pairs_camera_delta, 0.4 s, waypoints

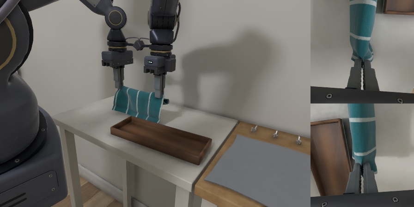R 14 -32 633, -3 94 35, 55 -28 79, 4. L -132 -69 721, -2 94 34, -55 27 -79, 3. Camera 296, 3 -94 -34

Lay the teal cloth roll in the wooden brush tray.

R: position x=+125 y=+29 z=-59 rotation rx=-0.2 ry=-2.3 rz=-0.9 grip=-4 | L: position x=+120 y=+32 z=-66 rotation rx=+0.3 ry=-2.5 rz=-1.0 grip=-3
